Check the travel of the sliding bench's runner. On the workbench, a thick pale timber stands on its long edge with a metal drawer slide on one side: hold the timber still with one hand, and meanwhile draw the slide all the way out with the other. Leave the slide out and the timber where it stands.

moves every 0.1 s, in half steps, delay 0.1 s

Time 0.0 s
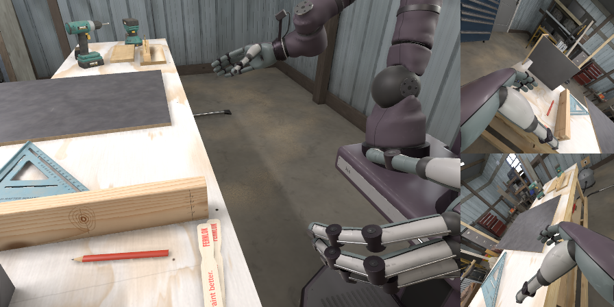C531 R493561465417533456458515590114t515476637i521609641m504609641r487610636l472611618e623489477 L530549312431534564563483576114t515524637i521391641m504391641r487390636l472389618e660489327

hold
Rm500498500
Ri498500500m500476498r500488501l500497502
Ri496500500m501444479r501451491l498472508
Ri495500500m502435453r502430464l501433494
Ri496500500m502458448r503443438l505426459
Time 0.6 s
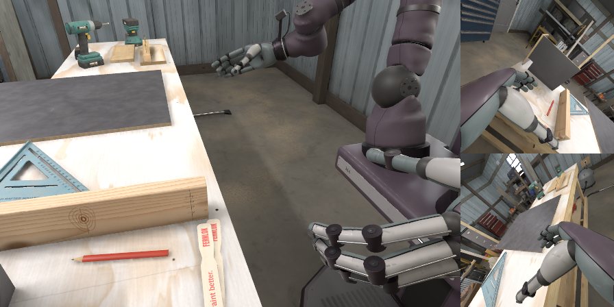C531 R493561465417533456458515590103t515476637i519609641m504578635r488588636l471601623e623489477 L530549312431534564563483576114t515524637i521391641m504391641r487390636l472389618e660489327

Rm502484465r502474453l506459441
Rr502495479l504491458
Rm500499495r501500492l501503483
Rt500501500i500499500r500501494l501501494 Lt500499500i500501500m500501500r500501500l500501500
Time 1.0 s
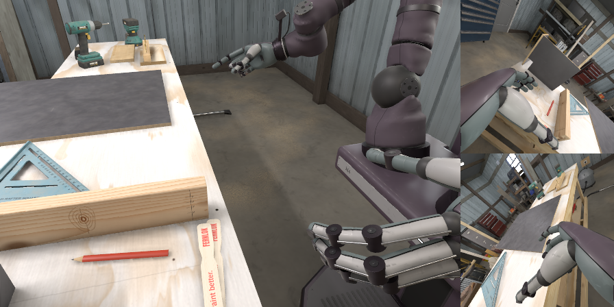C531 R493561465417533456458515590082t515475637i515609641m507535581r491531576l477531567e623489477 L530549312431534564563483576114t515524637i521391641m504391641r487390636l472389618e660489327

R499500496499496498500t500511502i500488500 L495500503498502501500t500489502i500512500m500512500r500512500l501510503
R496500491497490495500t500514502i500488500 L487498509493508504500t500488502l500512502
R494500478492478490500t500515502i500488500 L472498519481518507500t500484501i500511500m500512500r500512500l500514501
R489502464486464482500i500488500 L452498533470528511500t500487500i500512500m500512500r500512500l500511500
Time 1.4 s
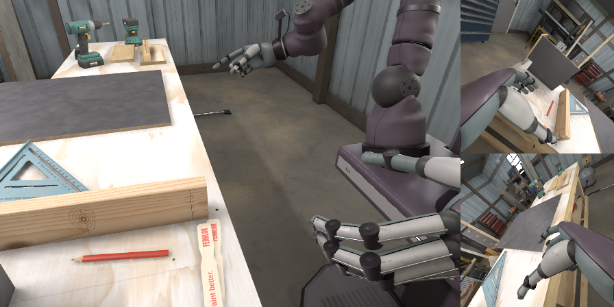C531 R493561464419534453456517588065t515486639i515598641m506535580r491532570l478532563e623489477 L528549313432535565565485575096t515513639i521402641m504402640r487401636l472401621e658489325

R485504448484454475500i500488500 L434500545459538516500t500493500i500512500m500512500r500512500l500505500
R479508439481448470500i500488500 L422502554452546518500t500495500i500505500m500505500r500505500l500505500
R477512432482448466500t500504498i500495500 L416504558449550520500t500499500r500503500
R477516430483450464500t500509499i500495500 L414504560447550521500t500490501i500504500m500502500
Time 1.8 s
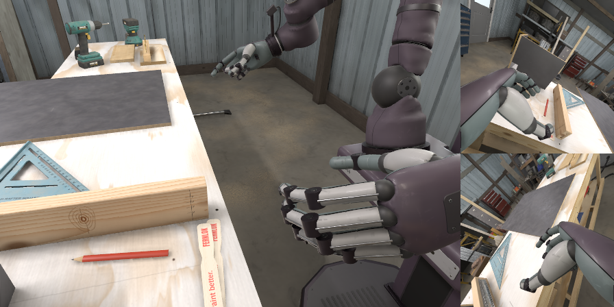C531 R492562456435538434441529575051t515494640i515584641m506535580r491532570l478532563e620487473 L520550319442544569578504563074t515502640i521414641m504414641r488413636l472409621e650489319

R479522430484456460500t500510500i500496500 L415506562447550521500t500499500i500501500m500501500
R481524431486460461500t500503500i500492499r500500499l500500499 L415508562446550523500t500490500i500506499m500504499
R481526431488466460500t500516500i501479496m500500497r500501497l500500497 L416510565446552523500t500504500i500500499m500501500
R482526429490470460500t500502500i500501500m501500500r501500500l500499500 L416512565447552521500t500504500i500499500
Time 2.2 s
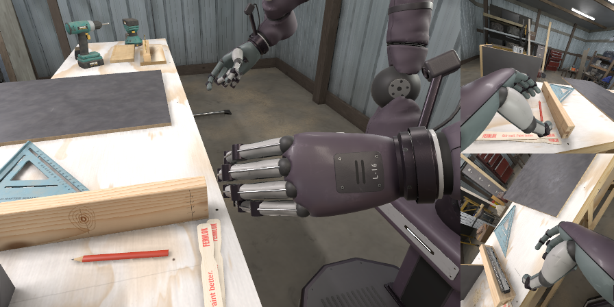C531 R489566444463542417432549555038t515503640i515577640m506535580r491532570l478532563e606485469 L507552329456559568590528533066t515496640i521416640m504415640r488414636l472412621e631487317

R482528429490474460500i500507501m500500501r500500501l500500501 L418514565449552521500i500498501
R484530429491480463500i500512502 L421516564449550521500
R486532430491484463500t500498500 L421520564449550521500
R486534428491488463500i500501500 L423522564447550521500
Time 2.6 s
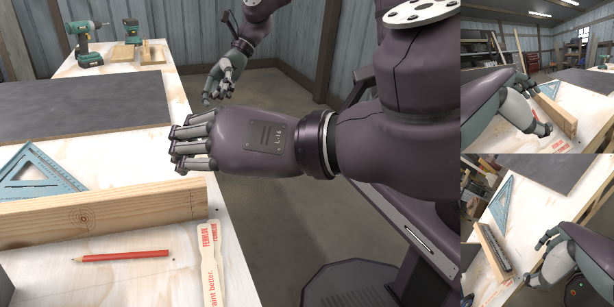C531 R487571430489542410439568540036t515505640i515578641m506535580r491532570l478532563e589487472 L492556340469575558589545490070t515500640i521416641m504415641r488414636l472412621e608489320

R488536430489494462500 L424526567447552521500
R488538428489498462500 L425530565446550523500
R489538431489504462500 L427532565446550523500
R490538429489508462500 L429536564446550523500
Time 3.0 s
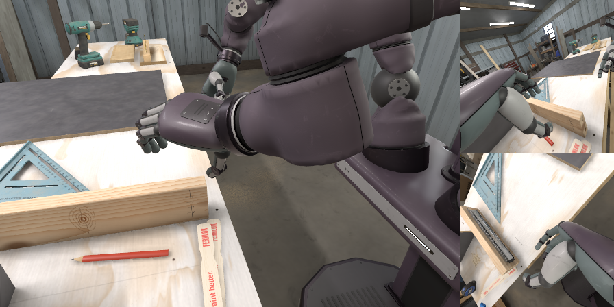C531 R485577419501538407454582533037t515505640i515578640m506535580r491532570l478532563e577491474 L479561350473587541575545452070t515500640i521416641m504415641r488414636l472412621e592493325

R493540432488514461500 L432540562447552521500
R493542432487518463500 L434546561447552521500
R497544433485522463500 L436554560447550521500
R497544433483528464500 L441558559447550521500
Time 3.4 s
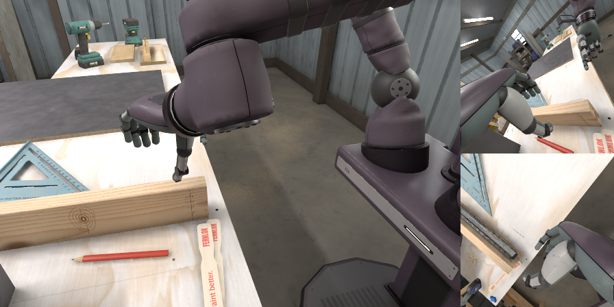C531 R483584407501531405476592530037t515505640i515578640m506535580r491532570l478532563e566496472 L467568359472594521551533420070t515500640i521416641m504415641r488414636l472412621e577500333

R500542438482530468500 L451560551451546520500
R502536447482528473500 L460554541458540518500
R505528460487522480500 L474544528467530514500
R503518472491516487500 L485532519478522511500
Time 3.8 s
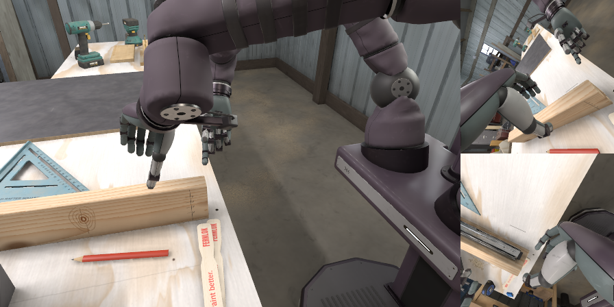C531 R482590397491522403497597522037t515505640i515578640m506535580r491532570l478532563e560499471 L458578366465594504525513404070t515500640i521416641m504415641r488414636l472412621e568507341

R505510483494510492500 L493520511488512507500
L499508504
L502502501498502501500
R502500499
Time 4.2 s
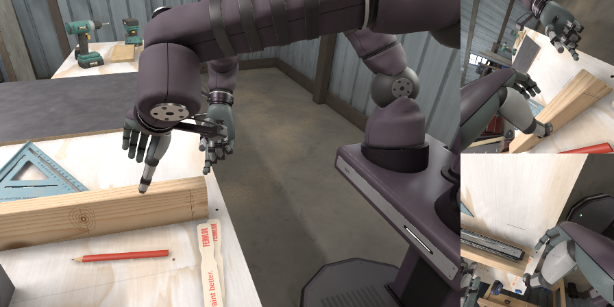C531 R482592395486519403503598519037t515505640i515578640m506535580r491532570l478532563e559500471 L456582368462592499518507402070t515500640i521416641m504415641r488414636l472412621e567508343

hold
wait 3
R502496499 L504496499
hold
R504496499 L504496499
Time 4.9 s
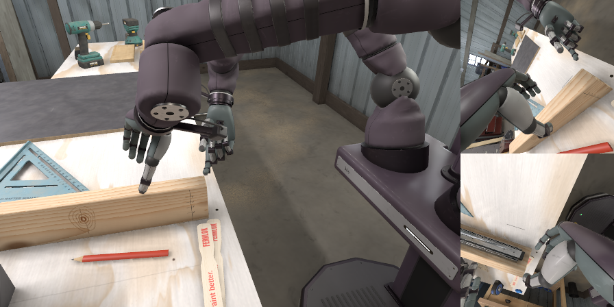C531 R482592394486519403503598519037t515505640i515578640m506535580r491532570l478532563e559500471 L456582368462592499518506402070t515500640i521416641m504415641r488414636l472412621e567508343

R504496499
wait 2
R502498499t500502500
Rt502520500
Rt503524500
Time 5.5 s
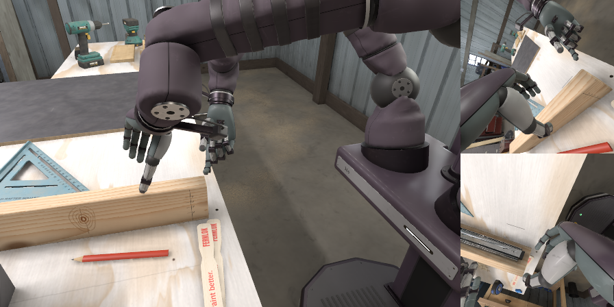C531 R482592394486519403503598519036t515505640i515578640m506535580r491532570l478532563e559499471 L457581368462592499518506402070t515500640i521416641m504415641r488414636l472412621e567508343

hold
hold
hold
hold
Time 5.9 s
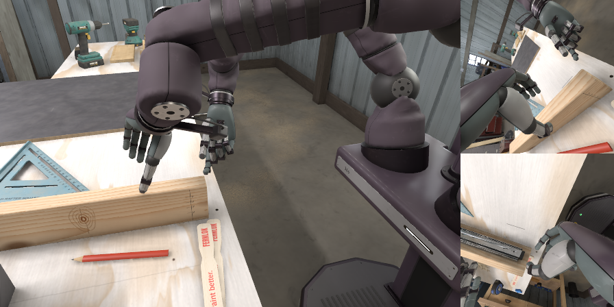C531 R482592394486519403503598519013t518529640i515578640m506535580r491532570l478532563e559499471 L457581368462592499518506402070t515500640i521416641m504415641r488414636l472412621e567508343

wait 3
R502502499 L502500499t500495500i500505500m500505500r500505500l500505500
R501506496498500501500 L501502496
R500514494495500503500 L497508495i500505500m500505500r500505500l500505500
R497520489493500502500 L495514495t500498500i500505500m500505500r500505500l500505500
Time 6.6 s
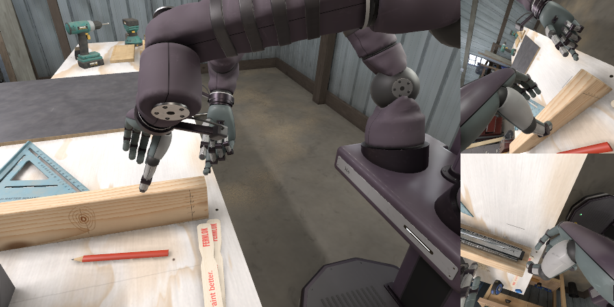C531 R482592394486519403503598518012t518530640i515578640m506535580r491532570l478532563e559500471 L457582368462592499518506402062t515497640i521420641m504419641r488418636l473416621e567508343

R494526482489500501500 L495520495t500498500
R492528475487500501500 L497522495501498498500t500498500r500503500
R490522468487500503500 L499524496t500497500e488512507
R488516466487500503500 L501526498t500495499i500504499m500502499
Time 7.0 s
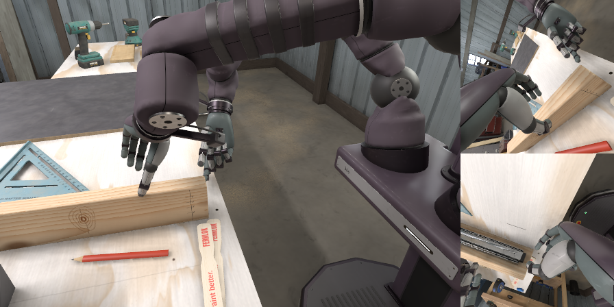C531 R481597391486512402502599512012t518530640i515578640m506535580r491532570l478532563e553505472 L455585367462593499518506402054t515493640i521424641m504424641r488423636l473421621e565510343

R489510464489498503500 L501526498t500499500i500500499m500501500
R491506464491500502500 L502522499i500499500
R492502467 L503518497m500499500
R495500472498500501500 L502512499
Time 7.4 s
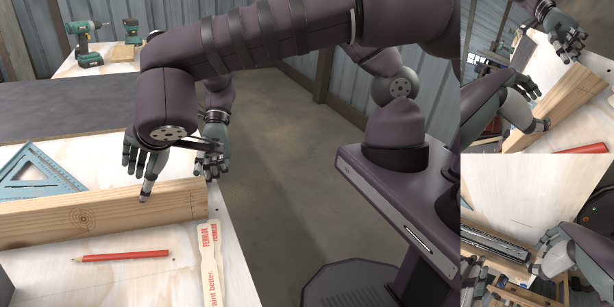C531 R479598386486507401501600507012t518530640i515578640m506535580r491532570l478532563e549508473 L455589367463593499519506402051t515491640i521425640m504425640r488424636l473421621e564511343

R498498477 L502508499
R499498481 L502506499
R499498487
R500498492
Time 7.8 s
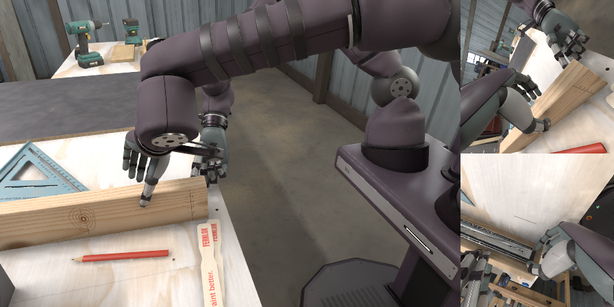C531 R478598382486505401500600505012t518530640i515578640m506535580r491532570l478532563e547509471 L455591367463593499519506402052t515492640i521424641m504424640r488424636l473421621e563512343

hold
R501498496t500500499
Rt499500499
hold
Rt499502499
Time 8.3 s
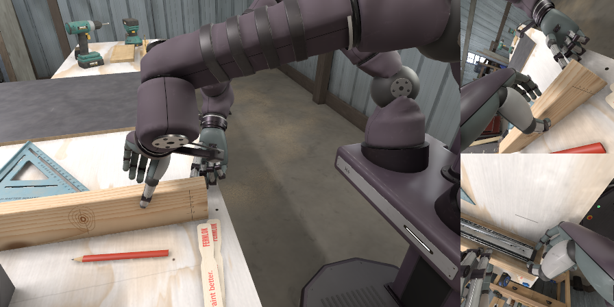C531 R478598381486505401500600505012t517529639i515578640m506535580r491532570l478532563e547509471 L455592367463593499519506402052t515492640i521424641m504424640r488424636l473421621e563512343

Rt500501500
Rt498500501i500495500 Lt500495500i500505500m500504501r500505500l500505500
R503498495t498500501
Rt499501500i500495500 Li500505500m500505500r500505500l500505500
Rt500503500i499500500 Li500505500m500506500r500505500l500505500
Ri500501500 Li500505500m500506500r500505500l500505500
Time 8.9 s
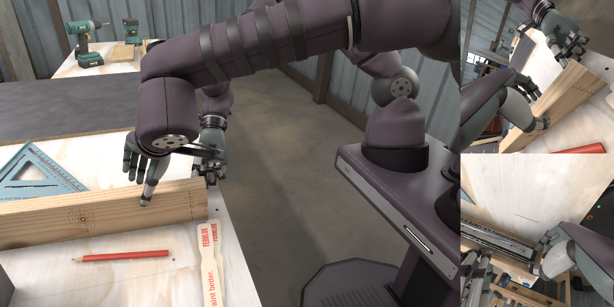C531 R478598381486505401500600506009t515530640i515574641m506535580r491532570l478532563e547509471 L455592367463593499519506402043t515487640i521429641m504429641r488429636l473426621e563512343

Lt500498500i500505500m500505500r500505500l500505500
Rt499503500 Lt500496500i500500499m500500499r500505500l500505500
Lt500495500i500499500r500505500l500505500
Rt500499500i500499500 Lt500495500i500499500r500505500l500505500
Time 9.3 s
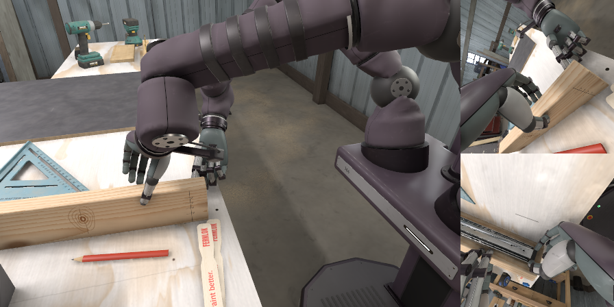C531 R478598380486505401500600505007t515533640i515575641m506535580r491532570l478532563e546509471 L455591367463593499518506402037t515485640i521433641m504433641r488436636l473433621e563512343

Rt501510496i501487497m500500498r500500498l500500499 Lt500495499i500504499m500503499r500501500l500501500
Rt502521491i502475493m500500496r500500496l500500497 Lt501483496i499511497m500507498
Rt503529487i503468489m500500496 Lt502472492i499517495m500510497
Rt503528488m500500496r500501496l500501497 Lt502470491i499518494m500511496
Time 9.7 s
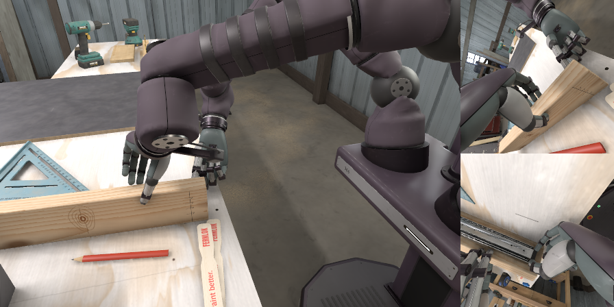C531 R478598380486505401500600505004t515535639i516572640m506535577r491532567l478532561e546509470 L455592367463593499519506402033t515481640i521433640m504432640r488439636l473436621e563512343

Rt503528488m500500496r500501496l500501497 Lt502469491i499519494m500512496r500501500l500502500
Rm500500496l500501497 Li499520494m500513496
Rm500500496r500501497l500501497
R502498499
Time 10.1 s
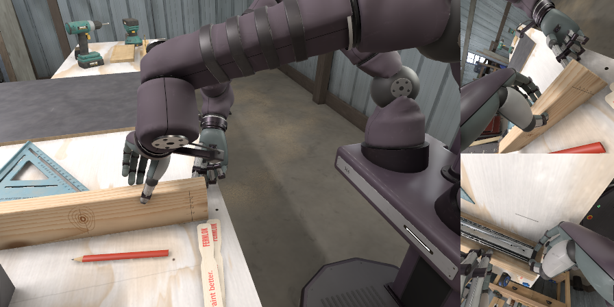C531 R478598380486506401500600506003t516535639i516572640m506535572r491533563l478533557e546509470 L455592367463593499519506402032t515480639i521433641m504433640r488439636l473437621e563512343

Rm500501496r500501497l500501497
R506498500
R512498501m500501497r500501497l500501498
R526498505500498500500
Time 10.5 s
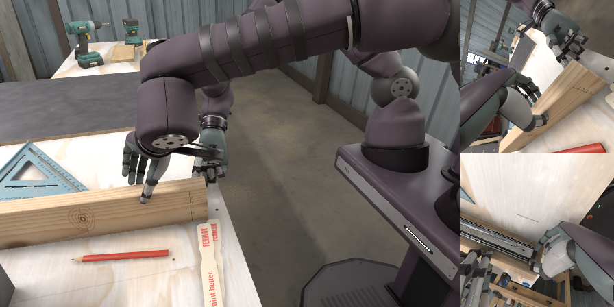C531 R478598380486506401500600506004t516535639i516572640m506536568r491535560l478534554e547509470 L455592367463593499519506402032t515480640i521434641m504433641r488439636l473437621e563512343

R542498507500496500500m500501499r500502499l499501499
R561498512500490500500
R580498517500484500500
R598498522500478500500
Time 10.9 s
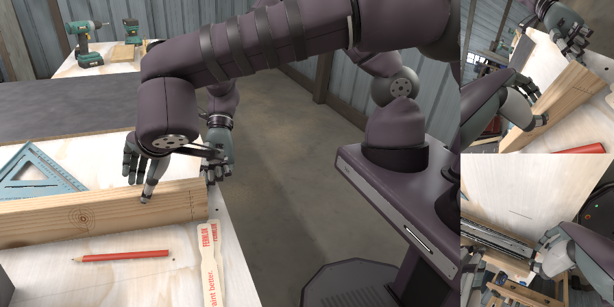C531 R485598382489506401500600506004t516535639i516572640m506537566r491537558l477535552e550507473 L455592367463593499518506402032t515480640i521434641m504433641r488439636l473437621e563512343

R616498525500474500500
R625498527500470500500
R631498529500468500500
R633498529501468498500
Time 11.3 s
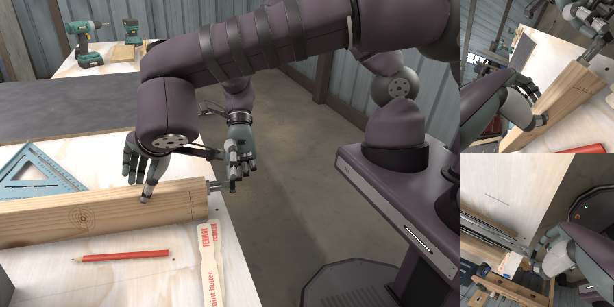C531 R501598385501506400500600506004t516535639i516572640m506537566r491537558l477535552e556504475 L455592367463593499518506402032t515480640i521434641m504433641r488439636l473437621e563512343

R633498527501468498500
R633498527501468498500
R633498527498466499500
R630498526498468499500
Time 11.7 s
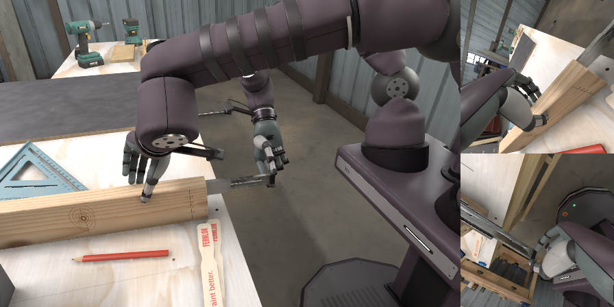C531 R526598391521506402500600506004t516535639i517572640m506537566r491537558l477535552e566498477 L455592367463593499518507402032t515480640i521433641m504433641r488439636l473437621e563512343

R624498525498468499500
R614498522500472500500
R601498519500474500500
R585498514500478500500
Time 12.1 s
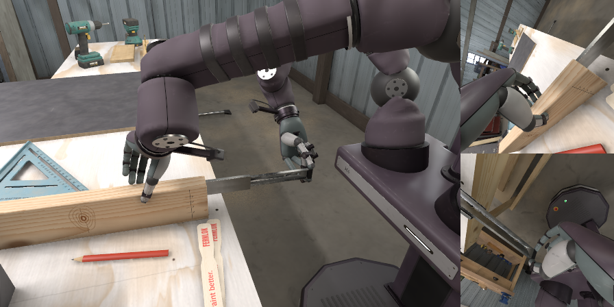C531 R547598395537505407499600505004t516535639i517572640m506537566r491537558l477535552e573494476 L455592367463593499518507402032t515480640i521433641m504433641r488439636l473437621e563512343

R569498512500482500500
R554498508501486498500
R538498506
R526498503500494500500
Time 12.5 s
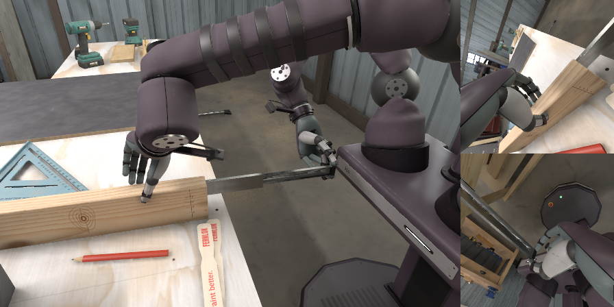C531 R557598398545505411499600505004t516536639i517572640m506537566r491537558l477535552e575492475 L455592367463593499518507402032t515480640i521433641m504433641r488439636l473437621e563512343

R518498503
R514498502
hold
hold
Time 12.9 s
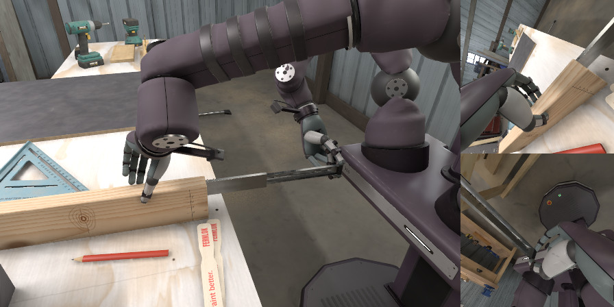C531 R561598398547505412498600505004t516536638i517572640m506537566r491537558l477535552e577492475 L455592367463593499518506402032t515480640i521433641m504433641r488439636l473437621e563512343

hold
R504498499
hold
L502498499500500500500
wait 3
L502498499
hold
Lt501470491i499520492m501512496
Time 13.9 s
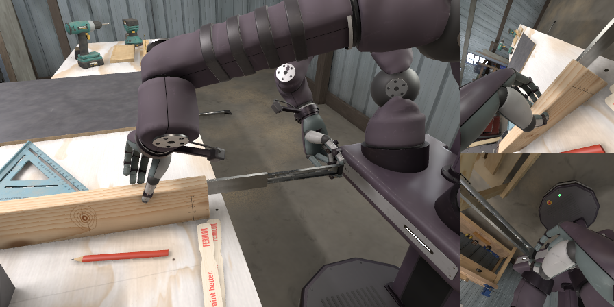C531 R561598398547505412498600505004t516536638i517572640m506537566r491537558l477535552e577492475 L456592368463593499518506402032t516480640i521433641m504433641r488439636l473437621e563512343

hold
Rt503526489i501470489 Lt501471492i498519493
Rt501513496i500485496 L501498496t500486497i499509497m500506498
R501498498t500499500i501500500 L500496494499500502500t500501500i500500501m499500500
Rt500498500i501502500 L498496493t500502500i501498500m500498500r500497500l500497500
R500498500t500496500i501504500 Lt500504500i500496500m500496500r500495500l500495500
R497498505t500480500i500511500m500499504r500498503l500499503 Lt500513500i500490499m500490499r500484500l500485500
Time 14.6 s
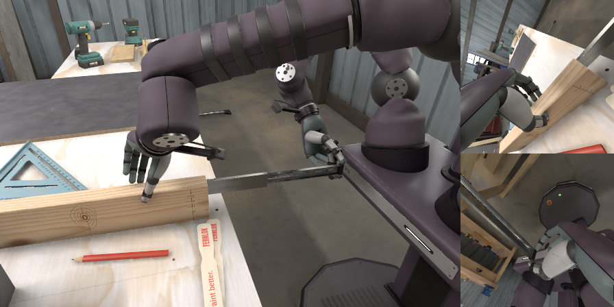C531 R561598398547505412499600505008t516533639i517575640m506537566r491537558l477535552e577492475 L455591367462593499518506402037t516482640i522430641m504430641r488438636l473436621e563512343

R495498511t499472500i499516500m500498508r500497507l501498505 Lt500519500i499481499m500481499r500484500l501484501
R486496529t499478500i498509500m500498509r500496508l501498505 L504484499t499514500i499485499m500485499r500486500l500485500
R476492550t499489500i498499500m500500508r500499507l500499505 L506466500i500495500m500496500r500490500l500489499
R466484574i500492500m500500505r500499505l500498505 L512436495i500502500
